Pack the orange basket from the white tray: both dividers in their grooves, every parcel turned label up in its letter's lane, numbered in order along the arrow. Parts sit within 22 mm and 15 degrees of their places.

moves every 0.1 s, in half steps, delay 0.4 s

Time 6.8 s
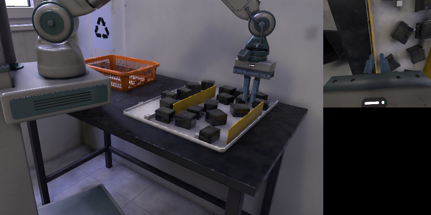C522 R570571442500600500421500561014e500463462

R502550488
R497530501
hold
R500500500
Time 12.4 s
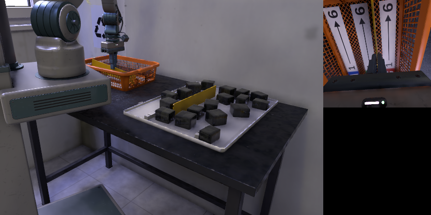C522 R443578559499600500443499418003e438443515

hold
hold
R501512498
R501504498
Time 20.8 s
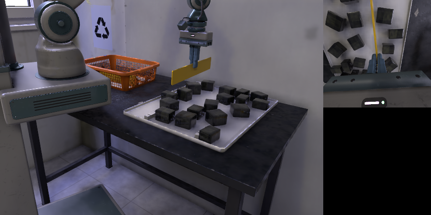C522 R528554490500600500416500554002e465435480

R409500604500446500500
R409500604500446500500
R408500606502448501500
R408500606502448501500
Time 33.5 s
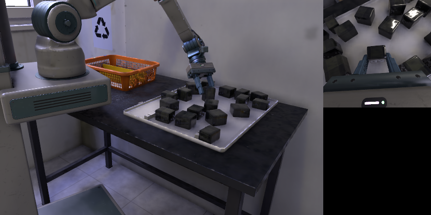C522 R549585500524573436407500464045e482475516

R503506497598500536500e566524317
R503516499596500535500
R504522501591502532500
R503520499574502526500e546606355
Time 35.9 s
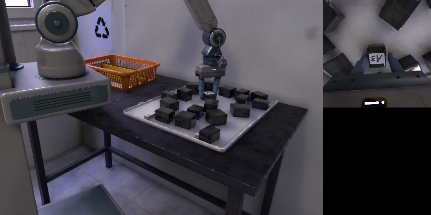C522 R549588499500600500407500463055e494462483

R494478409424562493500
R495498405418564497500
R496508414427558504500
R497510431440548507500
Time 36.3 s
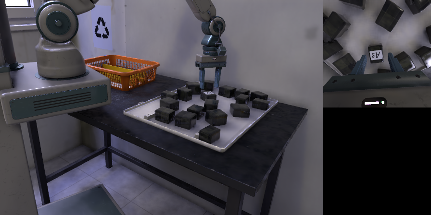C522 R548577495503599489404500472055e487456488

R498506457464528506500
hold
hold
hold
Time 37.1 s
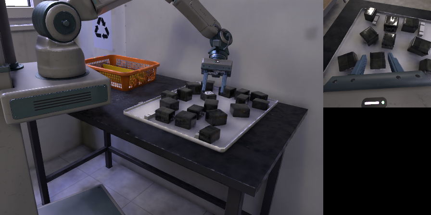C522 R547575472480571432404499527055e489480511

R500530500
R500512500
hold
R500500500
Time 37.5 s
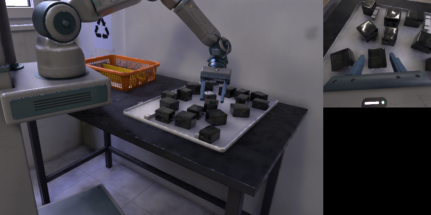C522 R547584472480570432404499527064e491486512

R500500500500500500483
hold
hold
hold
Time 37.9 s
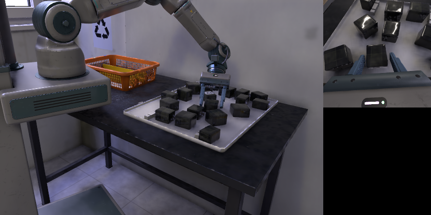C522 R547588472481571432404500527064e492489512

R500494500503500499500
R500470500517498495500
R500444500537494490500
R502432501565490484500
R503436503585486481500
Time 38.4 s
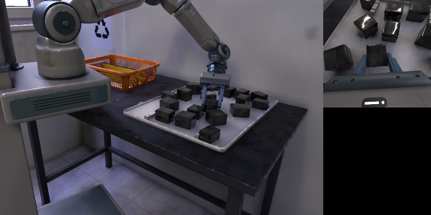C522 R547588472481571432404500527050e492489512

R505452504587486482500e483370342
R503468503579488485500e493416343
R504484508574488490500e503452340
R505490504571488491500
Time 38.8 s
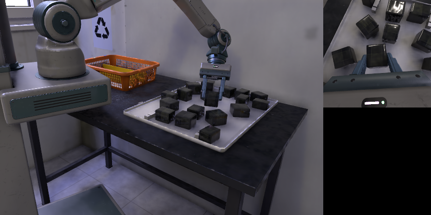C522 R547580473488586451403500523050e489470503

R506494502571488491500
R505510504573488491500
R502546505576488495500
R504570501569490497500
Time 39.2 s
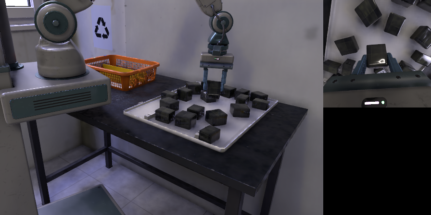C522 R548572473500600505401499514050e488450471

R504568501550494496500
R501546503529496497500
R497524503
hold
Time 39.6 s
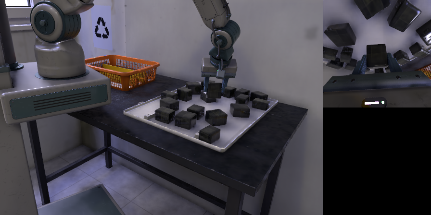C522 R548575474502586551400500505050e493457437

hold
hold
hold
R499502502476500502510
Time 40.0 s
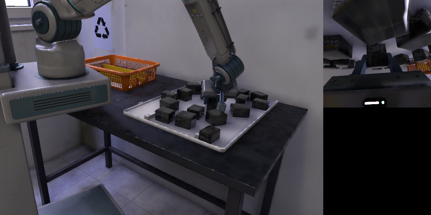C522 R549585474501571571400501501050e498473420

R499502502448500503500
R498502506427498502500e497422654
R499500504417498501500e491436671
R502500501413500501500e487458684
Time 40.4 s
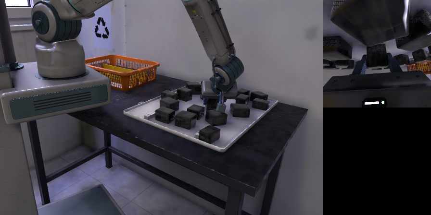C522 R549585474501571570400500502050e498473420

R501498503413500501500e483484693
R501498504408500502500e484514691
R501498503402500502500e485548690
R502500501400500501500
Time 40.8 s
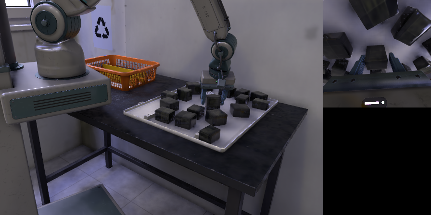C522 R548586474500596527400499501060e497460446

R504498501407498499500
R502496501427498498500
R502496501460500499500
R501498498485500499500
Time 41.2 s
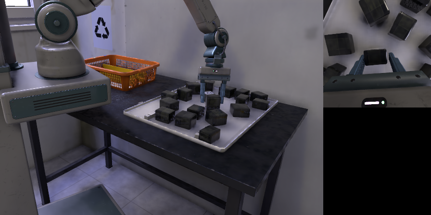C522 R548586474498593464400498502060e494462483

hold
hold
hold
R500500500500500500487
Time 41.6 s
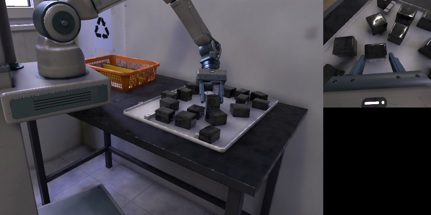C522 R549585475499571430400500502060e491478508

hold
hold
hold
R500498500504500501500
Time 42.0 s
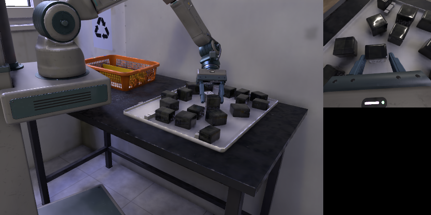C522 R549585474499571429400500501060e491479508

R501492498527500501497
R499482497559500500500
R498480495587502499506e506384348
R499484497600502499500e507400322
R501494496600500499500e511438315
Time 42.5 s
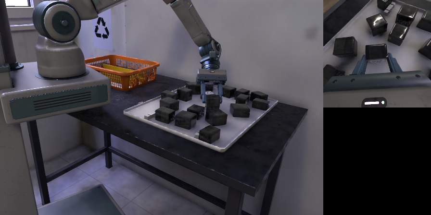C522 R548585475499571430400500501050e491478508

R503500497594500497500e517474311
R501508496590500497500e521510312
R503514497586502496500e521540317
R501518498584502497500e520572316
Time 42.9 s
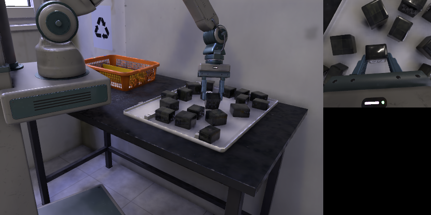C522 R548583474498597475400499501050e492459482

R503516499573500498500
R501514498558500497500
R501510503534500499500
hold
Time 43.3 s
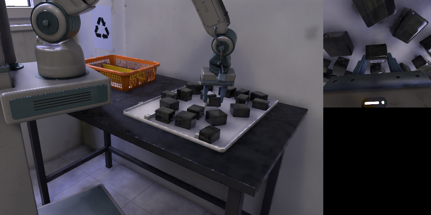C522 R548584473499593536400499501050e496459446

hold
R497502501500500500500
hold
R500502500498500499510
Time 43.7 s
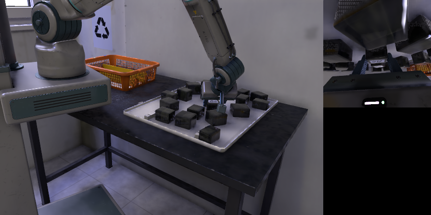C522 R548587473500571570400500501050e498474420

R499504502479500499500
R499504502457500502500
R498500506435500503500
R499500502421500502500e494430669
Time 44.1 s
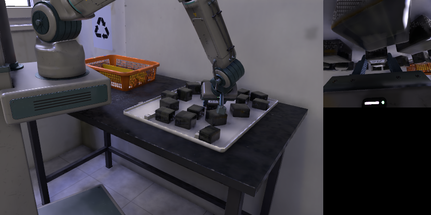C522 R548587473500571571400500501050e498474420

R499500502417500501500e487448678
R502498501422500498500e484474674
R502496501446500498500
hold
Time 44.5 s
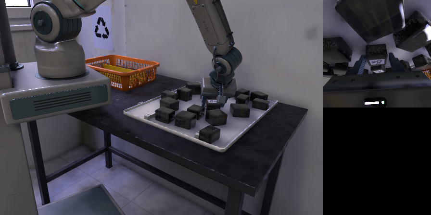C522 R548588473500586551400499501060e499465435

hold
hold
R499500502498500499487
hold
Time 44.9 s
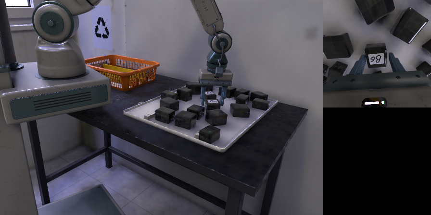C522 R548587474500600503400500501060e496458467

R500500500
hold
R500498500500500500496
R496466505
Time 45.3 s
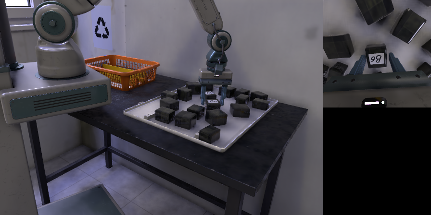C522 R548587474501600500400501501049e495458469

R487426512500502500500
R463406538500508500500
R437416565499514502500
R417442587499518502500
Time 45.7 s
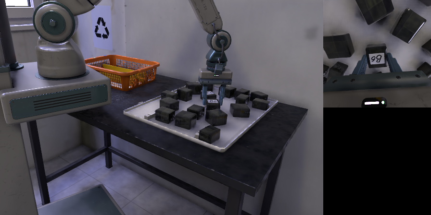C522 R548587474501600500400501501050e495458470

R408462595499520502500
R404472598500520500500
R404474600500520500500
R404476600500520500500
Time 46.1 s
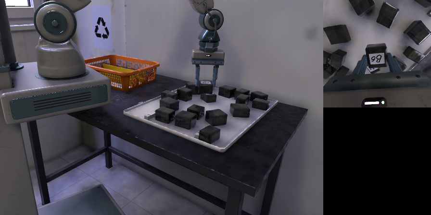C522 R539570483501600500400501508050e484447473

R404476600501522503500
R404476600501522503500
R404474598499522502500
R404476598500520500500
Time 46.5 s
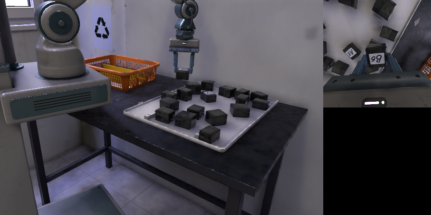C522 R519564503501600499403501522050e468438483

R404476600500520500500
R404478600502522501500
R404482600501522503500
R412512590499520502500
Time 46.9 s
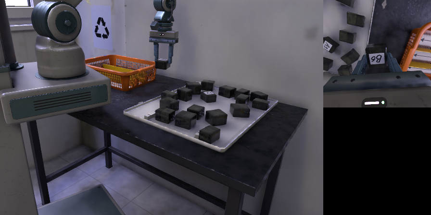C522 R500559523500600499407501537050e455434490

R424552577500516500500
R450584552500510500500
R476590526502506501500
R494564504
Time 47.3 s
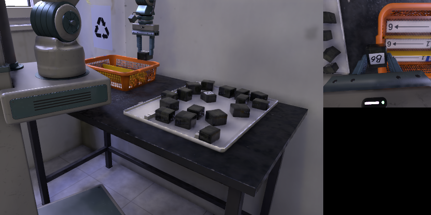C522 R480555543500600500414500550050e443433496

R501528498
hold
hold
R503534499
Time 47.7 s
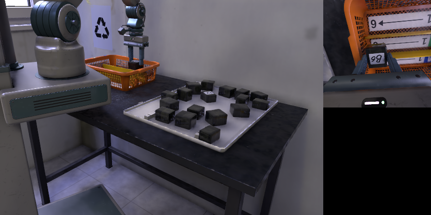C522 R471571552500600499417501556050e441440509

R503566499
R502576501
R499556502
R498530499
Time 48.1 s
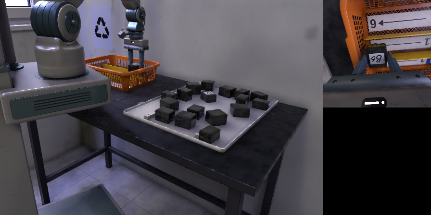C522 R471573552500600500417500556050e443442511

hold
R500502500
hold
hold
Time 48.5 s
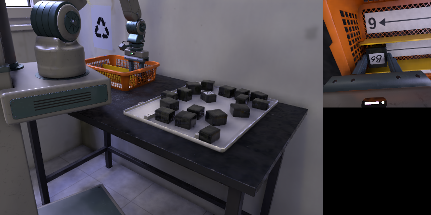C522 R471586552500600500417500556050e447450519

hold
hold
R500500500500500500510
R500500500500500500503
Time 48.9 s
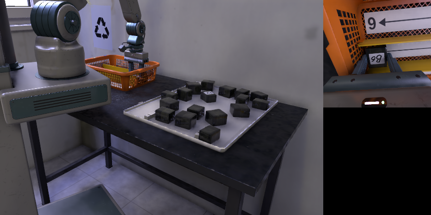C522 R471587552500600500417500556050e448451519

R500486500
R500446500
R501404498
R503374497499496502500
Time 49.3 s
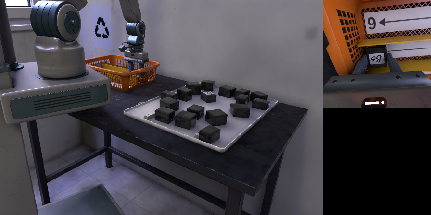C522 R471587552500600500417500556057e448451519

R514374484494488504500
R542396459485468507500e494462443
R570434433473448512500
R588482416464434513500
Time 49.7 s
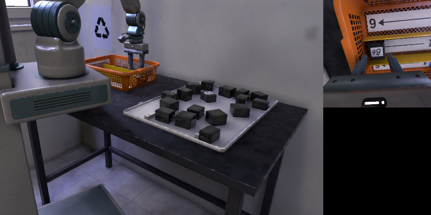C522 R471574552500600500417500556053e444444514

R598520407461426510500
R599538403458424504500
R597540403458424500500
R599538403458424492500
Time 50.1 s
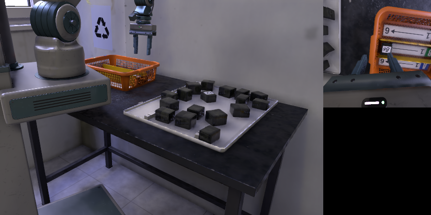C522 R481555543496599487405501532053e443436502

R599538403460422486500
R599540405460422480500
R592544411466428477500
R573548430473442480500e474558576
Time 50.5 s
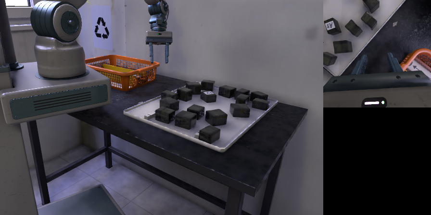C522 R501562524508591459402500480053e453442507

R549544451484458486500
R523528476493476491500
hold
hold
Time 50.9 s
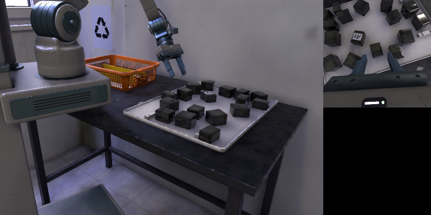C522 R521570505543576451424500435053e454450515

hold
hold
R499530497500500500503
R499558497
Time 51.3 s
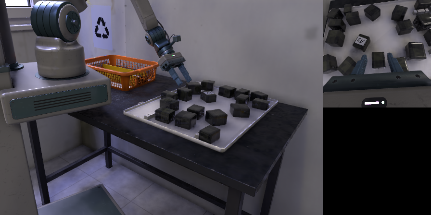C522 R525575501554571454435500424053e449458525

R498564499
R500548500
R499528497500500500500
hold
hold
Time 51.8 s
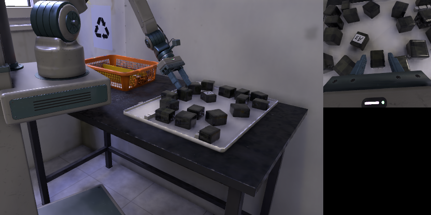C522 R525581500554571454434500424056e450463529

R500498500
hold
hold
R500500500500500500482
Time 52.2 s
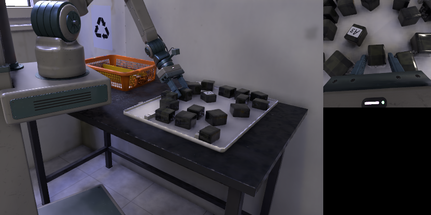C522 R525587500554570454435500424056e450470534

hold
hold
hold
R501486498507504509500
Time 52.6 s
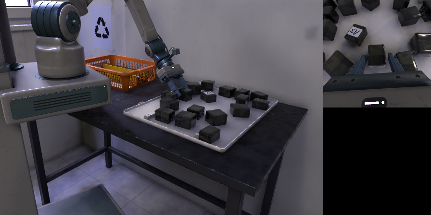C522 R525587500554570454435500424056e450470533

R501460496520512522496
R507444492532518535500e591380348
R510448489543520540500e589396330
R512456489547520542500e580424331
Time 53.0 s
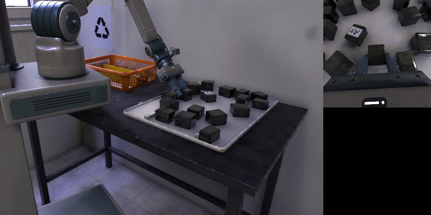C522 R525587500553571454435500424041e450470533

R513462488549520541500e570450336
R516472484553522542500e565472345
R517480483556522541500e561494356
R519484483561524538500e559508368
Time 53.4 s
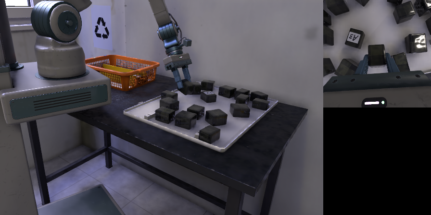C522 R526578499529590467426500433041e465451509

R517490483563524537500e557524365
R519494483564524535500
R516522484567524532500
R513558488570524529500
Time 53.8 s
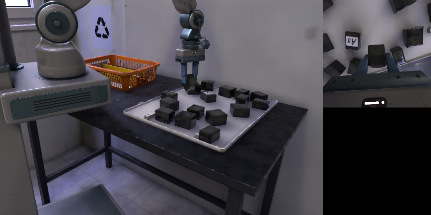C522 R528573496499600500417499445041e479444478

R507576492560522523500
R503566497540516514500
R499540502519508507500
R499518502
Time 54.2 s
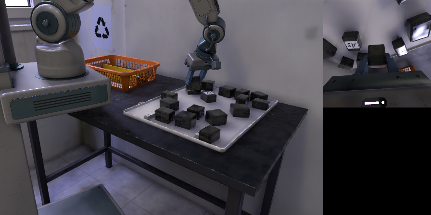C522 R531575492480587545409499459041e491452451

R500504500502500501500
hold
R498500499500500500510
R500500500485500495500
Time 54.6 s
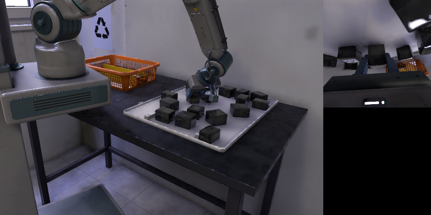C522 R532586492477571566405500468041e501471431

R500502500462500489500
R499502504441500481500
R497500503428500477500e464418651
R499498502422500475500e455432666
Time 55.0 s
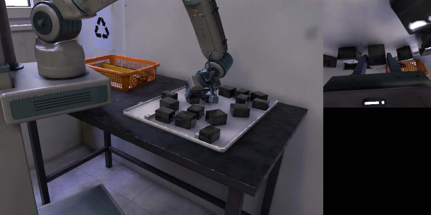C522 R532586492477571566405500468051e501472430

R501498503424498474500e450456673
R501500503430498476500e447480676
R499500502429500478500e444502678
R499500502428500477500e442526673
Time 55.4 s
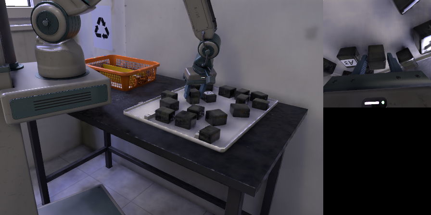C522 R532586492489594531405499468051e497459451

R499500502424500474500e444546661
R500500500423500473500
R503498499423500473500
R502498501445498481500
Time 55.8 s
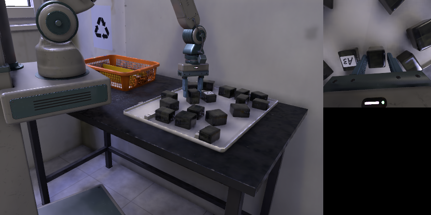C522 R532586492505598482405499468051e486453485

R502498501474498489500
hold
hold
hold
